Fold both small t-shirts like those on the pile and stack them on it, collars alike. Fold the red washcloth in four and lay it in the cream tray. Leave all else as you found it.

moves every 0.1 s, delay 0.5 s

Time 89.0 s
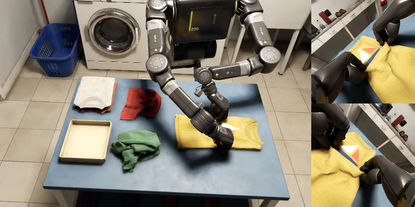C547 R576758429501600500599499514000t513544624i522557626m504551627r488547622l473549609e511699485 L578757464495598483411504545001t516464625i522447626m504447624r487452622l472451609e632703505

hold
hold
Ri496473486
hold
hold
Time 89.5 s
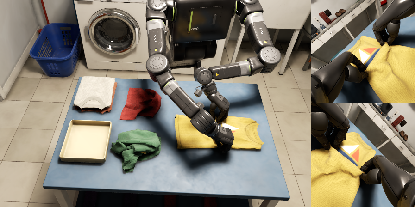C547 R576758429501600500599499514000t513545624i522557626m503551627r488547622l473549609e511699485 L578757464495598483411504545001t517464625i522447626m507447624r487453622l472451609e632703505

Rt509543472
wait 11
R500500501 L501499501501500501500
R500496501 L501495501501500502500
R500490500 L501489501501500502500
R500483500 L501483501501500502500
R500476501 L501477502e504482495
R499473502 L500474502e503473493
R500471502 L500472502e502468492
R500471501 L500472501e502468494
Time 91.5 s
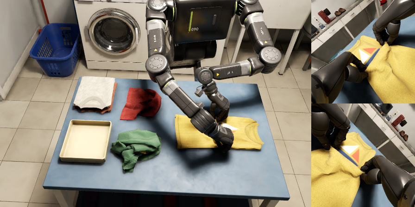C547 R576756428500600500599500514000t513545624i522557626m503551628r488547622l473549609e510699485 L578755464494599484411501545001t517464625i522447626m507447625r487453621l472451609e633702505

R500472501 L500472501e501468495
R500471501 L500471501e501467496
R501472502 L500472502e501467497
R501472502 L500472502e500467498
